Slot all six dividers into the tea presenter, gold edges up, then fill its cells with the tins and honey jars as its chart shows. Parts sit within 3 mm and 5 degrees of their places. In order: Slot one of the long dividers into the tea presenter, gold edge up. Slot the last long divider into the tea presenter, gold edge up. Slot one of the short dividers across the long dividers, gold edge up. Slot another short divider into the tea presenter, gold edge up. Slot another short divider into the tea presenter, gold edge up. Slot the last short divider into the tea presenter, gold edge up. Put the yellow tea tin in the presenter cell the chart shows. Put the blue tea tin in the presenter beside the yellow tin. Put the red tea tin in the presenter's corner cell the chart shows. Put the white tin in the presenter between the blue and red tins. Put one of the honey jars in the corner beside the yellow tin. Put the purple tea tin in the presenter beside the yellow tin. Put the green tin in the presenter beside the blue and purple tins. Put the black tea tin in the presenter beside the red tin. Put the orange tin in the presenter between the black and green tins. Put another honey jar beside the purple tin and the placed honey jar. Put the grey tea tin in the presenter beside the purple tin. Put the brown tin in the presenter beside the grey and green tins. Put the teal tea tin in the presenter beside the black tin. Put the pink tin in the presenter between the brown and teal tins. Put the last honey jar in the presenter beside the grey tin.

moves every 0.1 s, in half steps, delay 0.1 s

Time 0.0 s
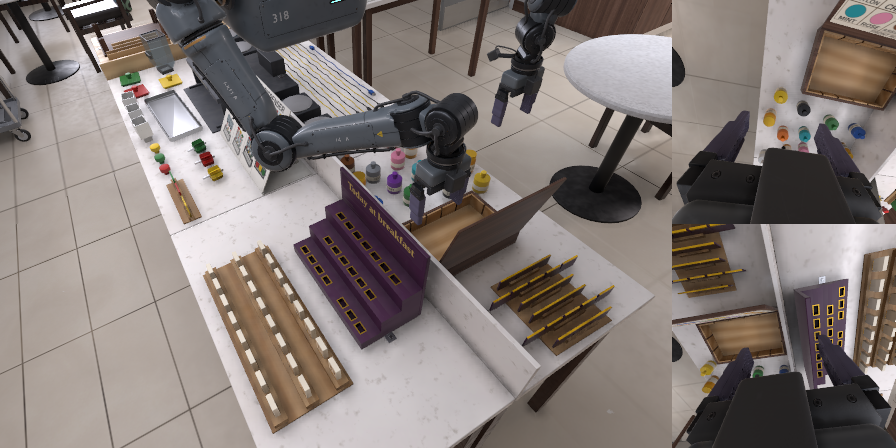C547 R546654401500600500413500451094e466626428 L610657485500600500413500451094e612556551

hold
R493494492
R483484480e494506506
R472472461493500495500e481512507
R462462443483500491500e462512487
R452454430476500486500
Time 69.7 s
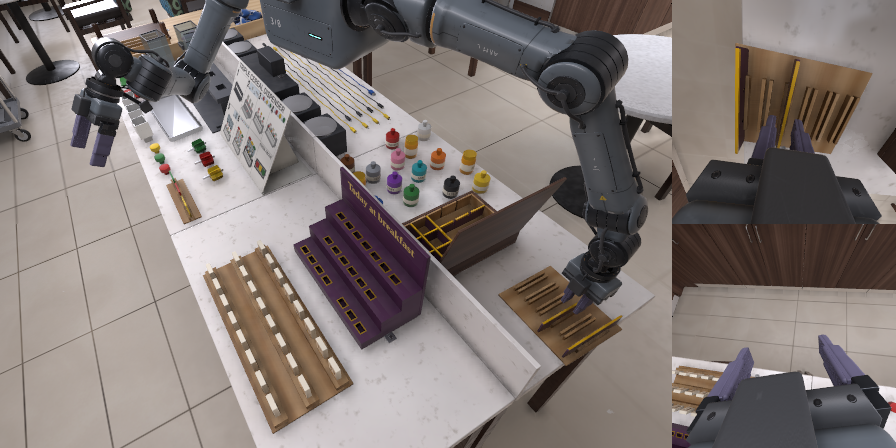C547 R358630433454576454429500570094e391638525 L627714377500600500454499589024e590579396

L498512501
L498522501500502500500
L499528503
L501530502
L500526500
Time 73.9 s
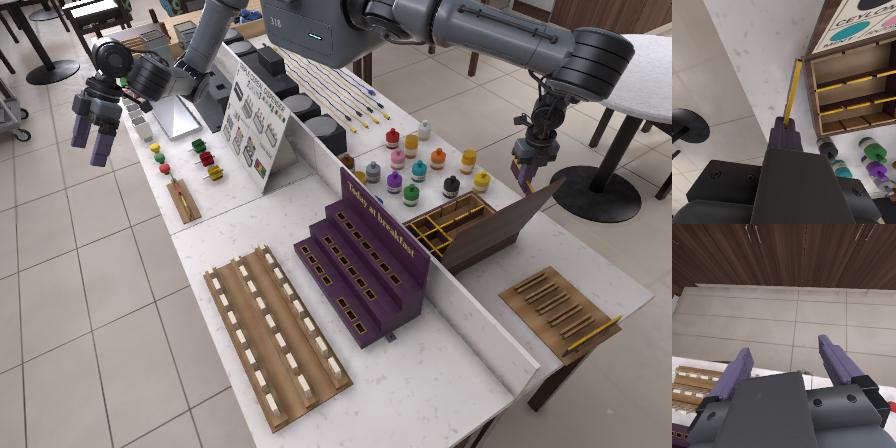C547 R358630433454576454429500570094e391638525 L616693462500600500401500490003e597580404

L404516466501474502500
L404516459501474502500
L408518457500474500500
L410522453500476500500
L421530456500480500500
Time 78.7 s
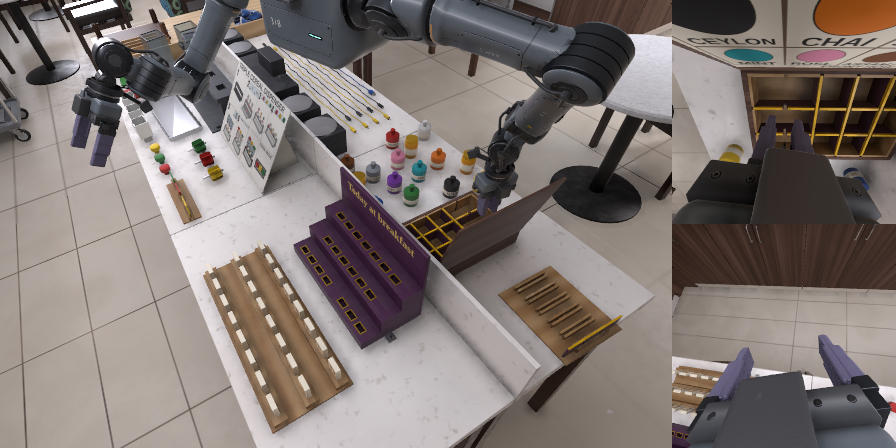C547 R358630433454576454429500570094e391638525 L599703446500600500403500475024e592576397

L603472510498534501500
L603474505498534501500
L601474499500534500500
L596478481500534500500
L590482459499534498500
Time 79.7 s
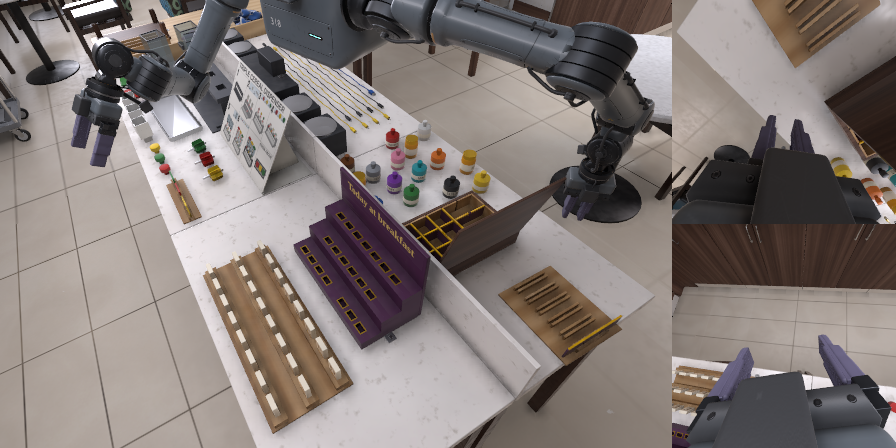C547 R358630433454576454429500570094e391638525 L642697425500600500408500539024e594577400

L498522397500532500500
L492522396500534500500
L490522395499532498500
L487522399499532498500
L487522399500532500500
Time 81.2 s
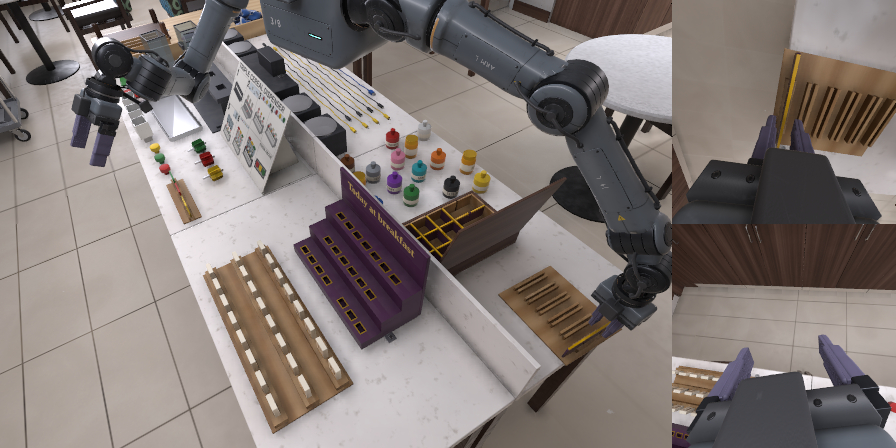C547 R358630433454576454429500570094e391637525 L637714362499600500454499589024e591592400

hold
L493506500
L488514495
L489524497500502500500
L497530499
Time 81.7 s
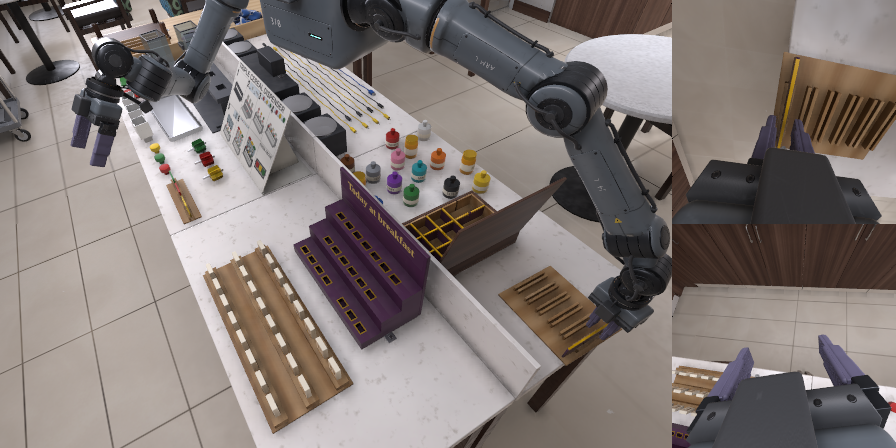C547 R358630433454576454429500570094e391638525 L636716361500600500455500589024e590592399

L501532502
L500526500
L500514500
L500504500
hold
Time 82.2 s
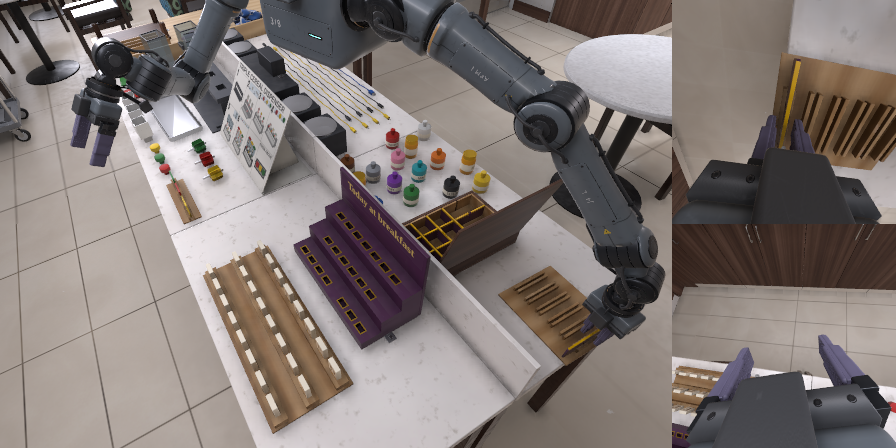C547 R358630433454576454429500570094e391638525 L635722361500600500456500590024e588601402

hold
L500500500500500500476
hold
hold
hold
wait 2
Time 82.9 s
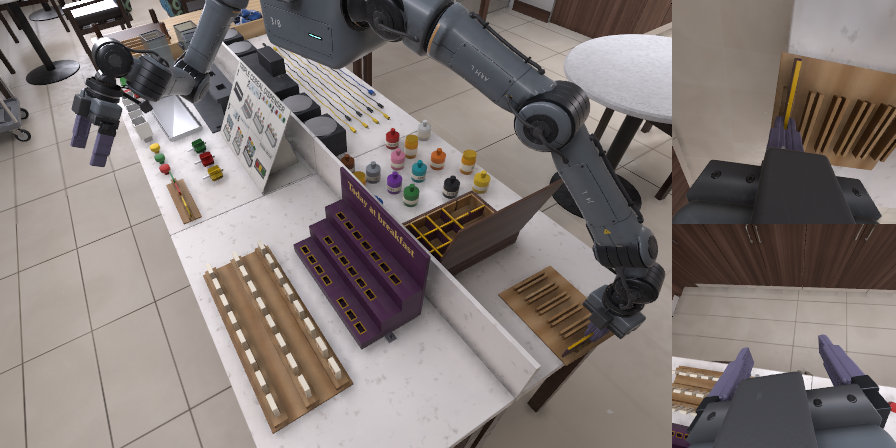C547 R358630433454576454429500570094e391638525 L635722361500600500456500590003e589601402

L500490500
L500472500
L504450507500496500500
L506432522500492500500
L505430541501486502500
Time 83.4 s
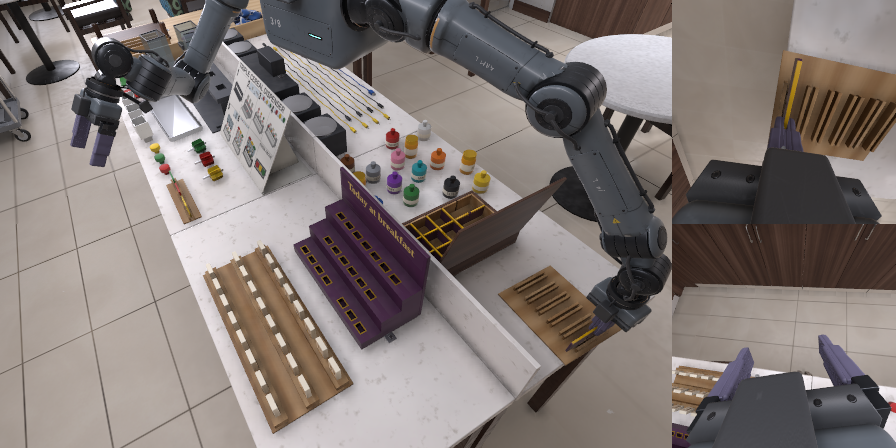C547 R358630433454576454429500570094e391638525 L636712364501600500453501588003e591587398

L505442560501478502500
L508460577501472502500
L510478589501468502500
L514486596500466500500
L516486602500466500500
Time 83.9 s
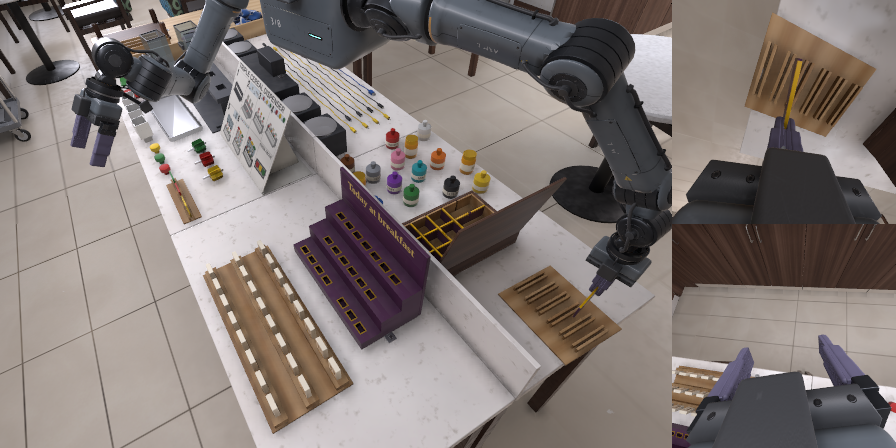C547 R358630433454576454429500570094e391638525 L638703382500600500434500575003e590575395

L516484602500464500500
L513484601500464500500
L513482601500464500500
L514482603501464502500
L511484602501464502500
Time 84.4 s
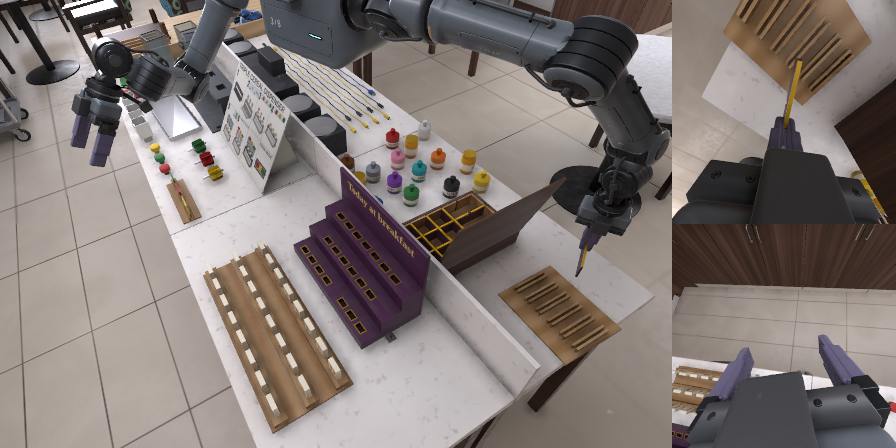C547 R358630433454576454429500570094e391638525 L642698410500600500412500548003e591574396

L507484603500464500500
L494482596500464500500
L476484593500464500500
L458488587500464500500
L443496584500466500500
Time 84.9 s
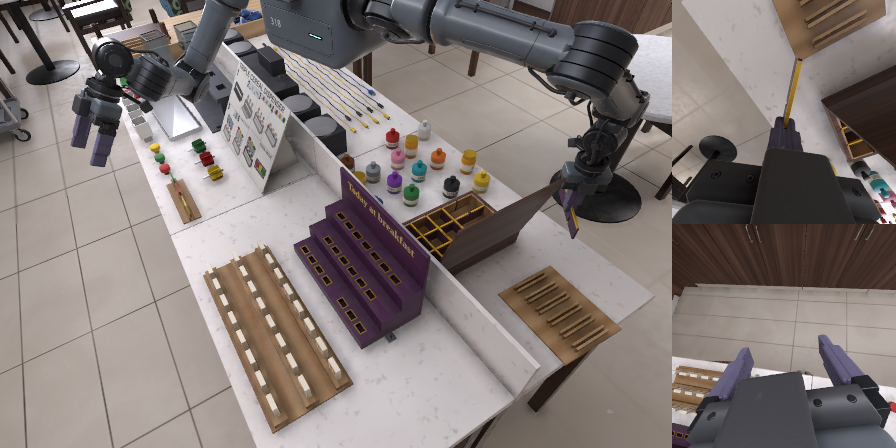C547 R358630433454576454429500570094e391638525 L639693437500600500401500515003e594577400

L436500584500466500500
L433502580501466502500
L431504573501468502500
L428506558500470500500
L422510534500472500500
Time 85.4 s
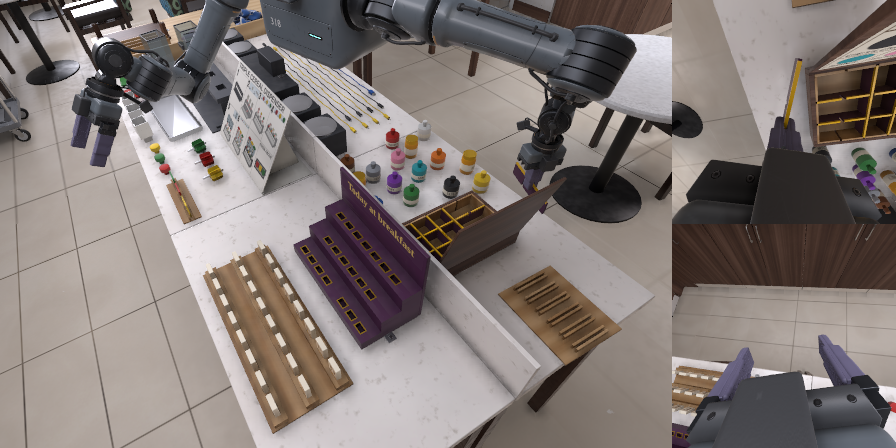C547 R358630433454576454429500570094e391638525 L619694459500600500402500480003e597580404

L415514505501474502500
L412520477501476502500
L412526461500478500500
L423534459500482500500
L440544465500486500500
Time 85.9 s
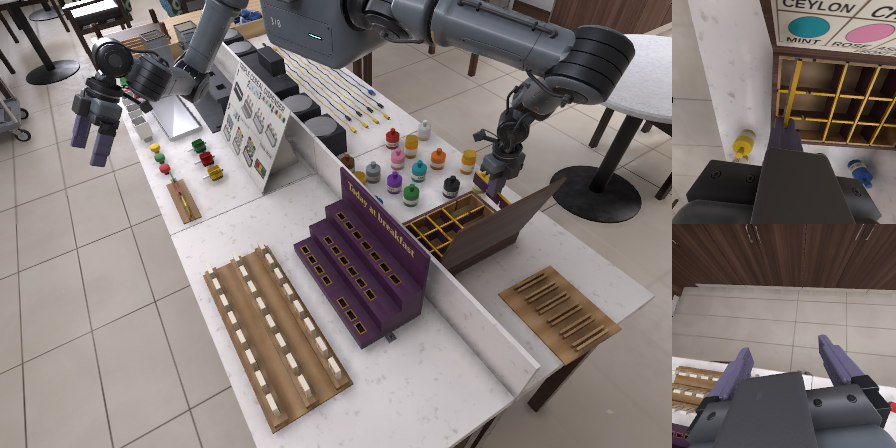C547 R358630433454576454429500571094e391638525 L596700454500600500409500459003e594579400

L463548476500490500500
L481544488500490500500
L494530497
L498514501
hold
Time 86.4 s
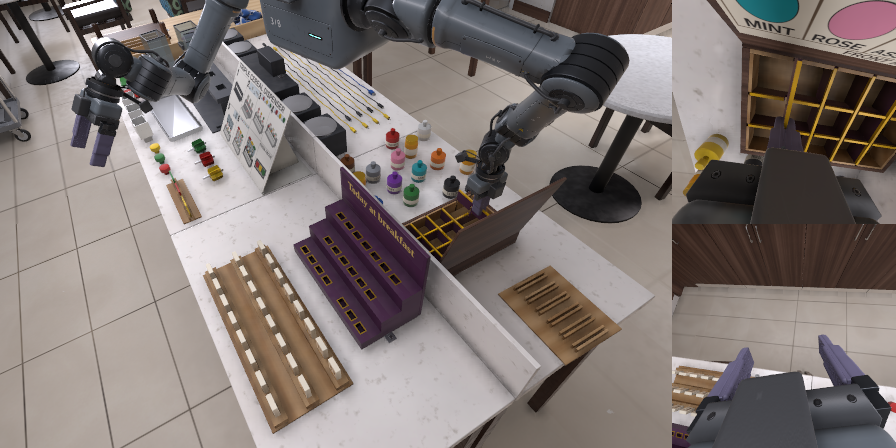C547 R358630433454576454429500570094e391638525 L590710451500600500412500453003e594582401

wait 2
L500500500
L500504500
L500506500
L498508501
L500508500
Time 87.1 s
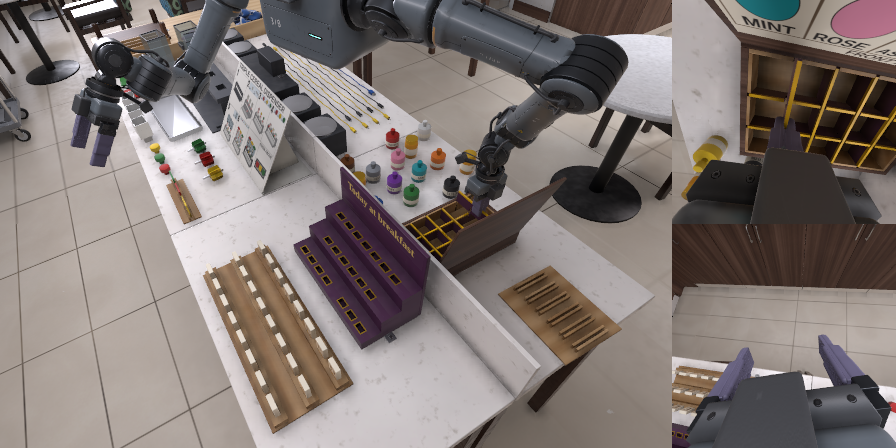C547 R358630433454576454429500570094e391638525 L590711451500600500412500453003e595584402

L500508500
hold
hold
hold
L502488499
L502474499
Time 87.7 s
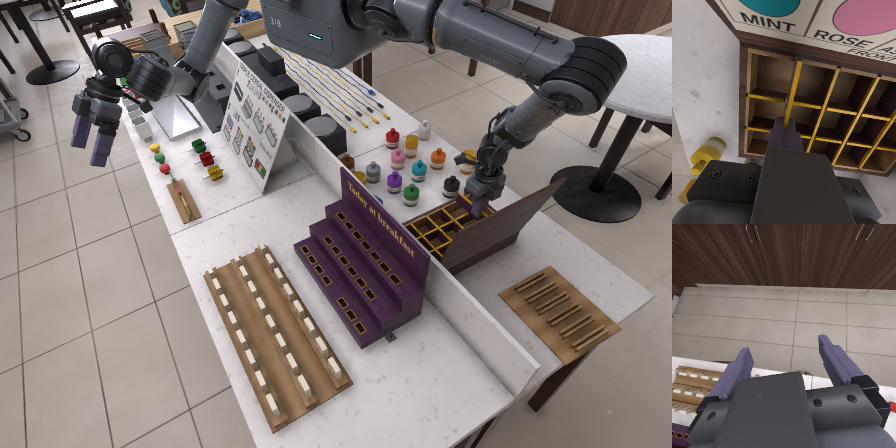C547 R358630433454576454429500570094e391638525 L590711451500600499412500453003e595583402

L502476499500502500500
L499492503500504500500
L499504503500504500500
L500510500
L502510499500496500500
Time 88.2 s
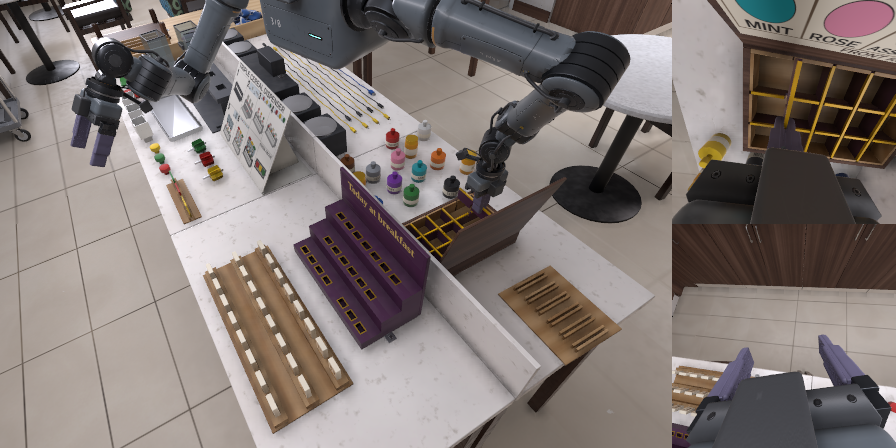C547 R358630433454576454429500570094e391638525 L590708451500600500411500455003e594582401

L500506500500494500500
L500502500500496500500
hold
L500500500
hold
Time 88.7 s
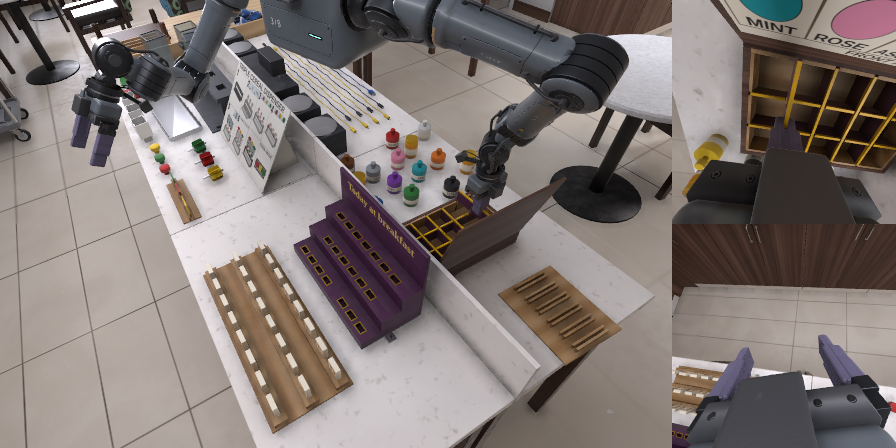C547 R358630433454576454429500570094e391638525 L590710451500600500412500452003e595583401

hold
L500504500
L500506500
L498506501
L497506499
L499508498
L502508499
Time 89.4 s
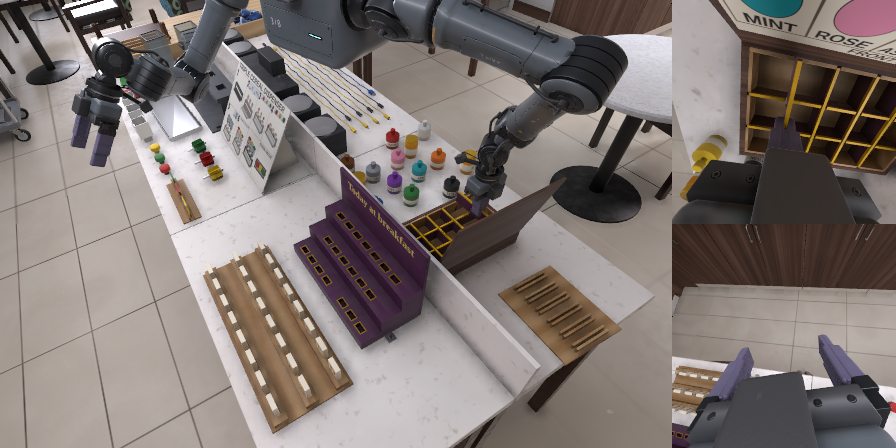C547 R358630433454576454429500570094e391638525 L590711451500600500412500452003e595584402

hold
L500502500
hold
hold
L500514500
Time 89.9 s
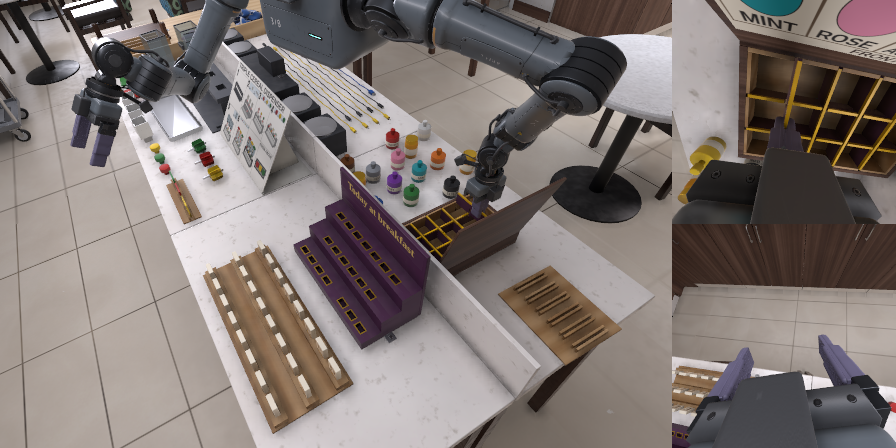C547 R358630433454576454429500570094e391638525 L590712451500600500412500452003e595584402

L500528500
L498534501
L500532500
L500526500
L500516500
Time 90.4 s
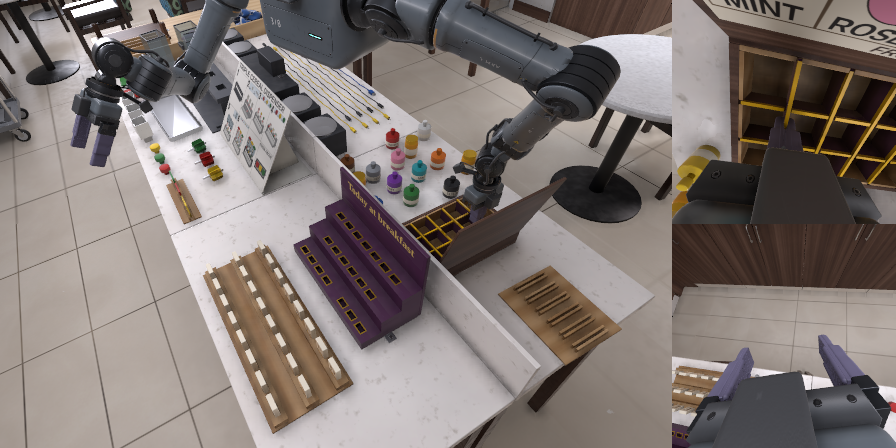C547 R358630433454576454429500570094e391638525 L590720451500600500412500452003e596590406

L500508500
hold
hold
L500502500497500499540
L500502500497500499540
L500502500499500498540
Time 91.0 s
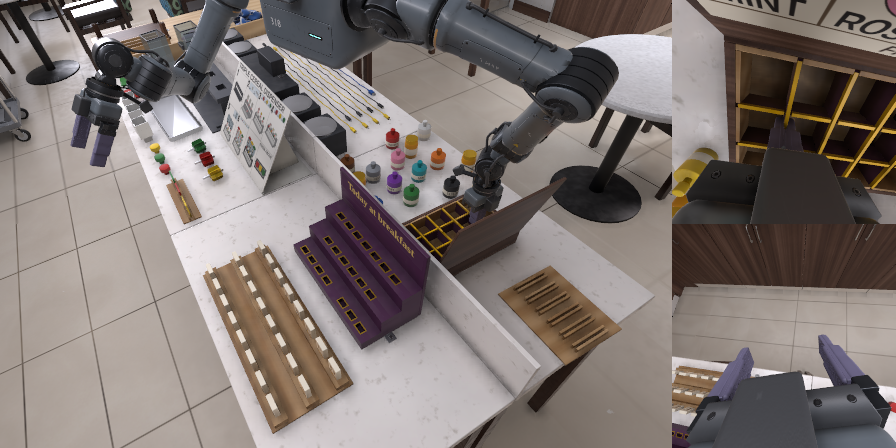C547 R358630433454576454429500570094e391638525 L590721451500600500412500452003e596590406

L500502500499500498540
L500500500499500498540
L502500499500500500539
hold
L500500500
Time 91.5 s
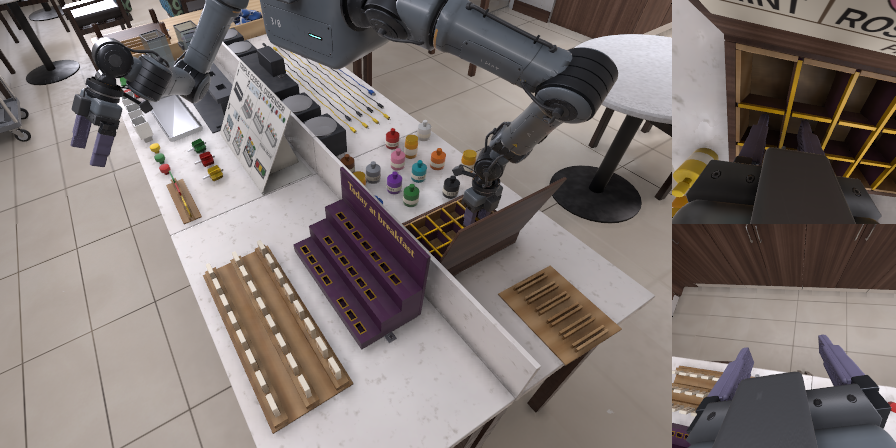C547 R358630433454576454429500570094e391638525 L590721451500600500412500452043e596590406

hold
hold
L500496500
L500480500
L496462498
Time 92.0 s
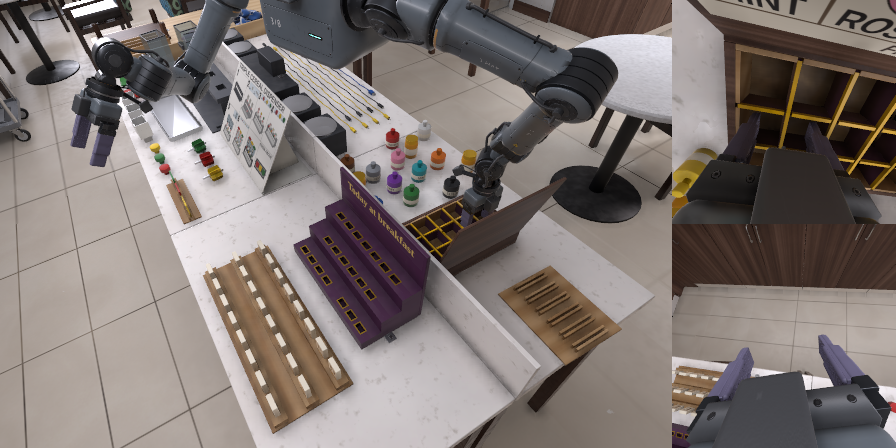C547 R358630433454576454429500570094e391638525 L590721451500600500412500452066e596590406

L482446489
L465438479
L443444466
L425454458
L418464455
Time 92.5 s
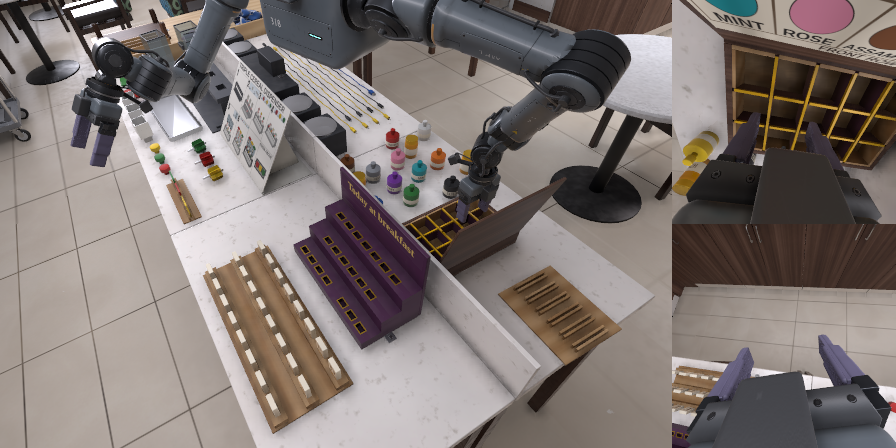C547 R358630433454576454429500570094e391638525 L583707447500600500412500452066e592579398

L422470458
L441478467
L461486477
L480494489
L494498497
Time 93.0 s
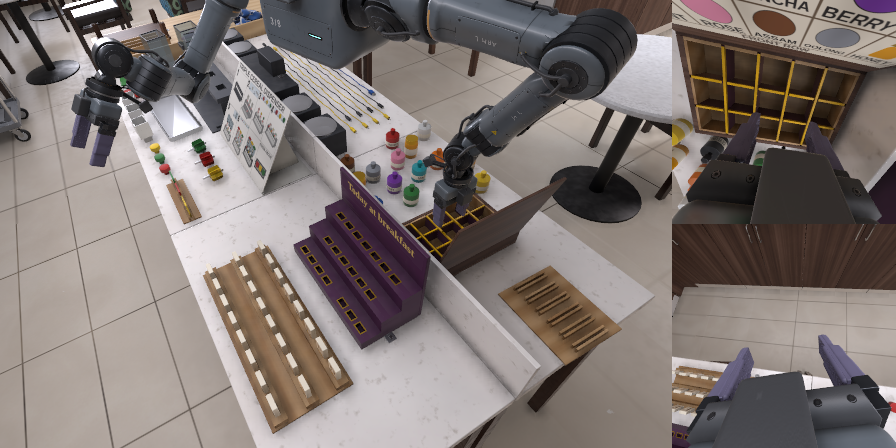C547 R358630433454576454429500571094e391638525 L564699436500600500412500452066e587570392

hold
hold
hold
R500492500e500492500 L500492500e501492502
R500478500e500478500 L500478500e500478500
R500462500e498464501 L500462500e500464500
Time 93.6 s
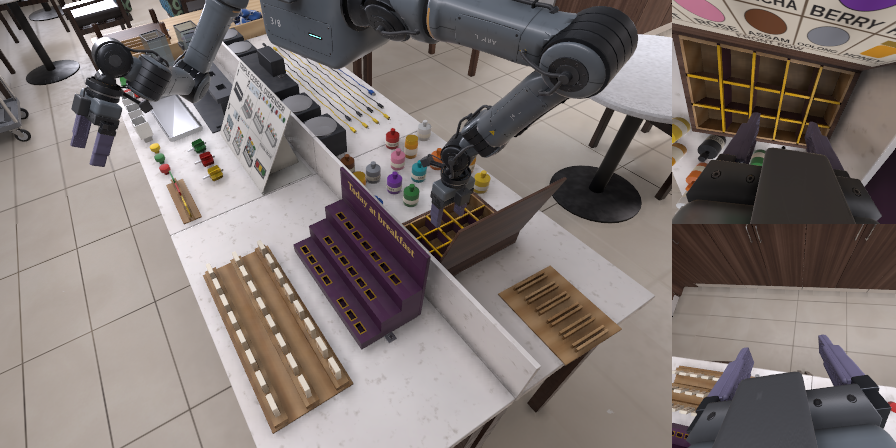C547 R358629433455576454429500570094e391637525 L564698436500600500412500452066e587569392

R500452500e495456499 L500452500e496454498
R500452500e495456499 L500454500e496454498
R500456500e497458499 L499456498e499458498
R501462502e500460500 L500460500e500460500
R500462500e500460500 L500462500e501462502
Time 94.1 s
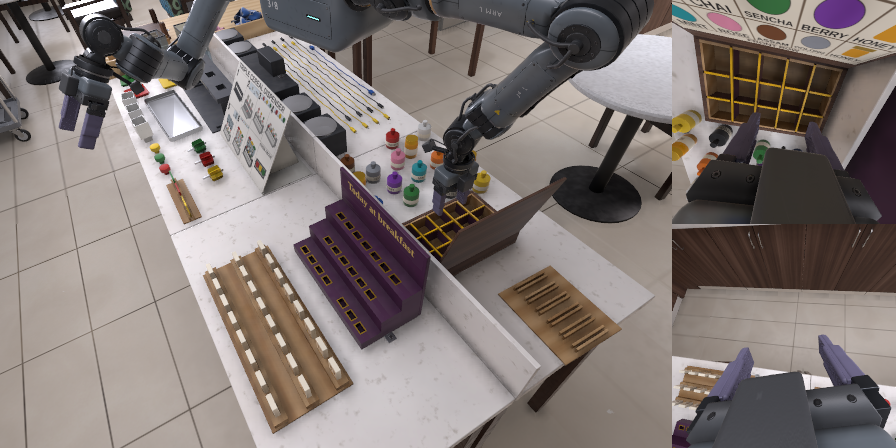C547 R358617433454576454429500570094e390626525 L564686436500600500412500452066e586557391

R500462500e502462499 L500462500e501462502
R500462500e502462499 L500462500e500462500
R500464500e503462501 L500462500e500464500
R500470500e508464502 L500470500e505470504
R500484500e508478502 L500486500e506484506
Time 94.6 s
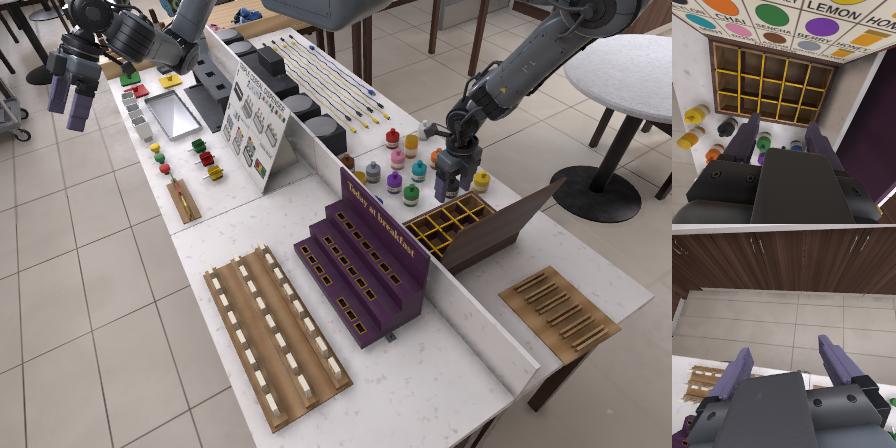C547 R358606433454576454429500570094e391613525 L564675436500600500412500452066e587545391

hold
R500500500
hold
hold
hold
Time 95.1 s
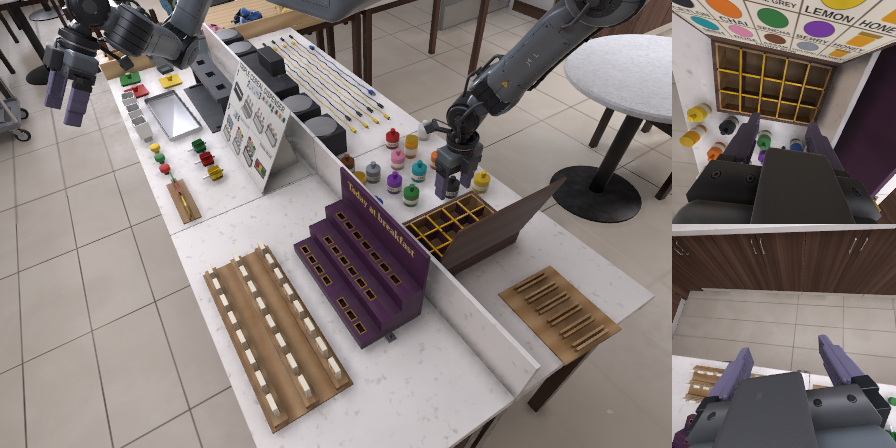C547 R358605433454576454429500570094e391612525 L564674436500600500412500452066e587544392

B498501504
B492502514
L503498501 B484504526
B477506538
B471508549
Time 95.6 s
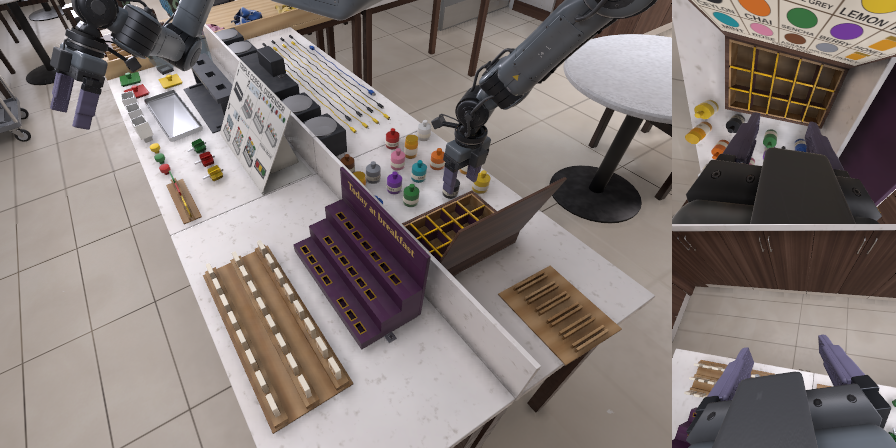C547 R366605428457576452425500566094e394612523 L572674443500600500415500447066e594544398

B465509559
B461510566
B458510571
B456511574
B455511576
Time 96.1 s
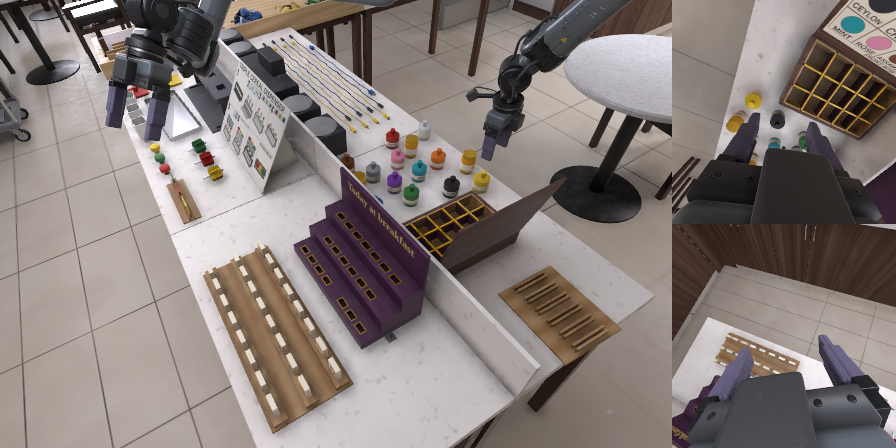C547 R411605411472576442410500544094e413612509 L605674480500600500432500426066e641544446

B455510575
B457510571
B461510566
B465509559
B470507551
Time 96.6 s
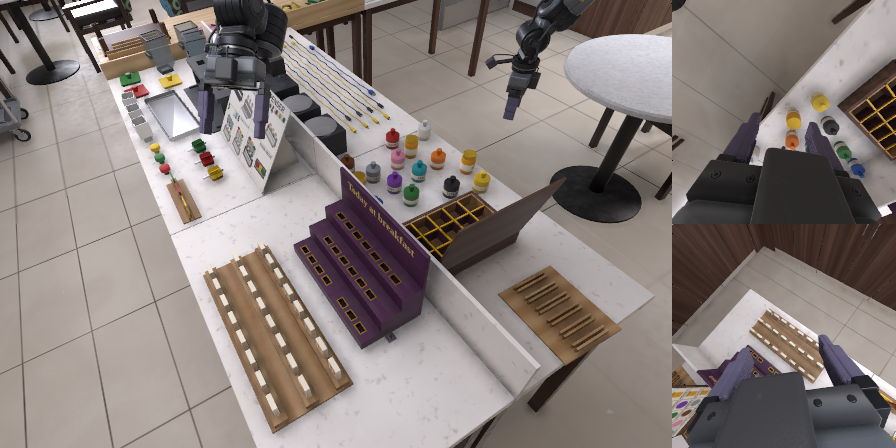C547 R454605407486576437402500521094e430612502 L625674521500600500452500412066e666544491

B476506540
B483504529
B491503516
hold
hold
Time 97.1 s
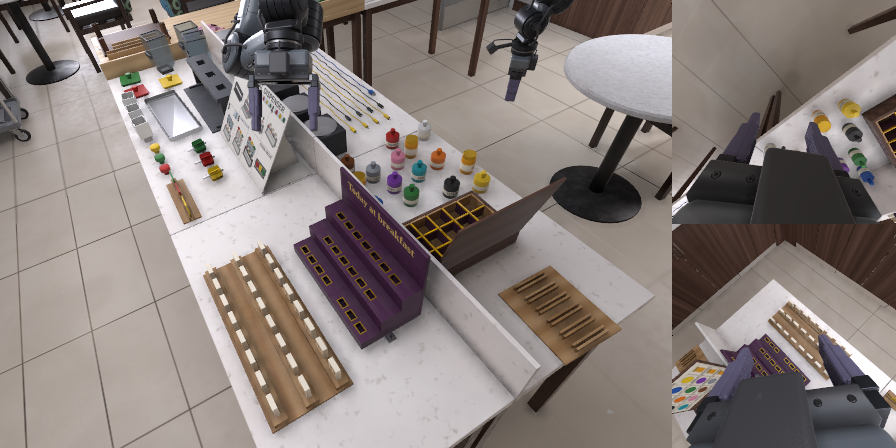C547 R474605408494576436400500509094e441612500 L631674542500600500462500407066e676544521

hold
hold
hold
hold
L492510486500506500500
L483520471500514500500
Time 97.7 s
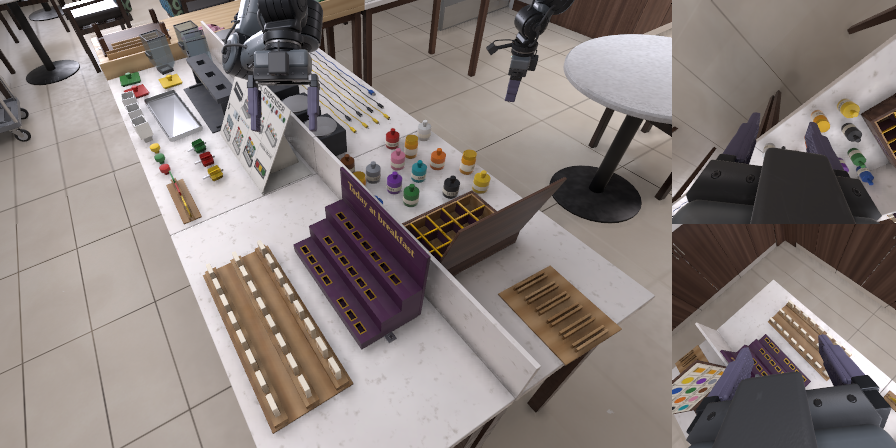C547 R473605408494576436400500510094e441612500 L631674541500600500462500408066e676545521

L472534452500520500500
L465544437500526500500
L458550425500532500500
L457552423500534500500
L456552421500532500500
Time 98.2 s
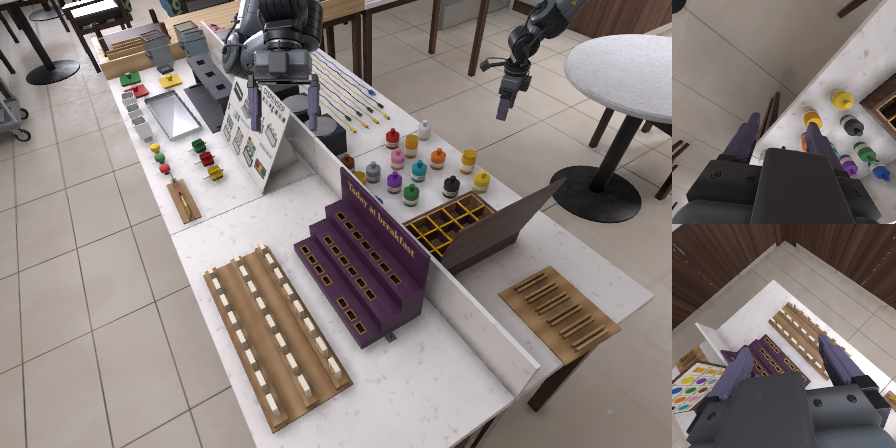C547 R473605408494576436400500510094e441612500 L623684527500600500443500418066e676555525

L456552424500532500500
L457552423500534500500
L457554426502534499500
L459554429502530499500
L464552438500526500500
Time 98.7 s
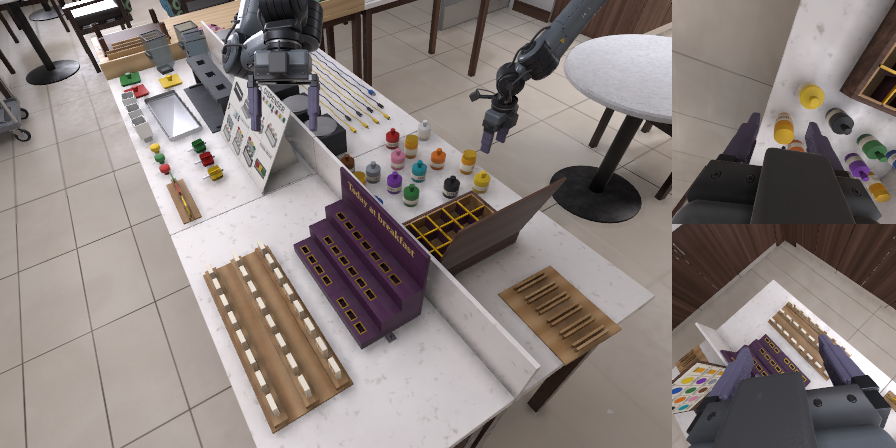C547 R473605408494576436400500510094e441612500 L611698505500600500420500440066e669580526

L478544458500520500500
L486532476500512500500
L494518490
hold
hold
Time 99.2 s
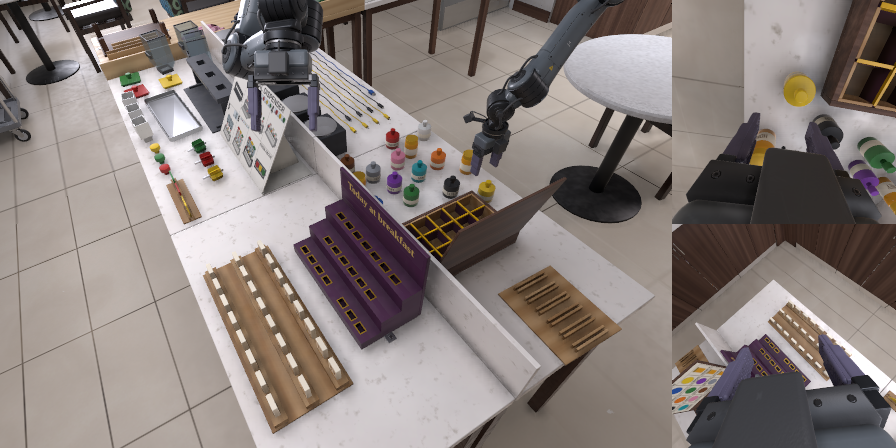C547 R473605408494576436400500510094e441612500 L605709495500600500412500453066e661593524

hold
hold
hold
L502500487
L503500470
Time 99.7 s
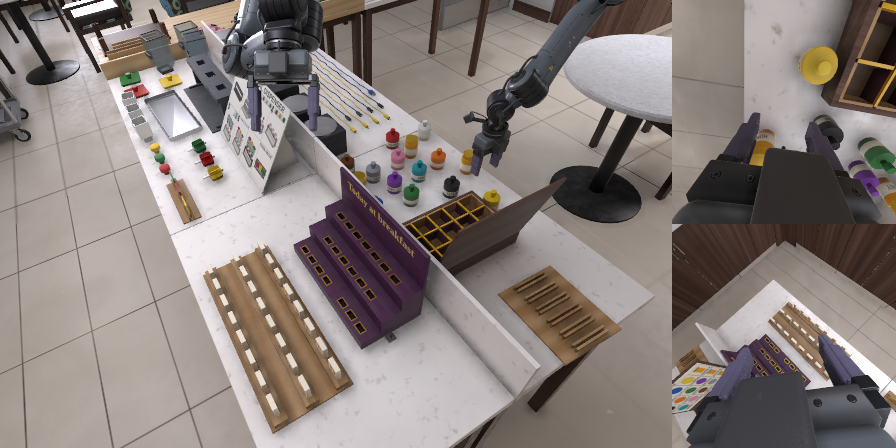C547 R473605408494576436400500510094e441612500 L605709495500600500412500453066e661593523

L503500454
L504502447
L505502446
L506502450e489508474
L502504464
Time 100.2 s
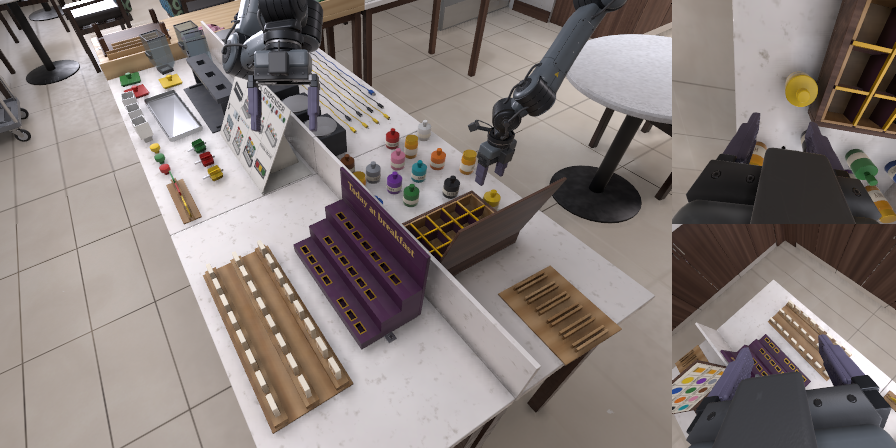C547 R473605408494576436400500510094e441612500 L607709482500600500412500453066e658596518

L503506477
L499512491
L501518497
L500522500
L501524502
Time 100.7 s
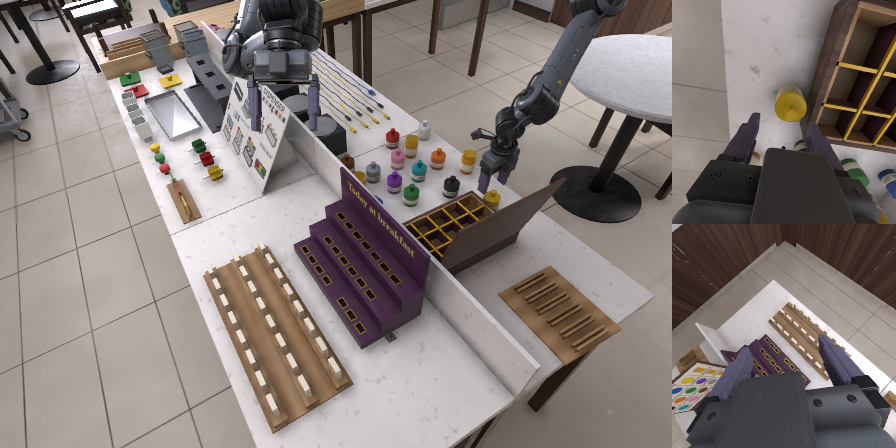C547 R473605408494576436400500510094e441612500 L607713478500600500412500453066e656599516

hold
L500504500
hold
hold
hold
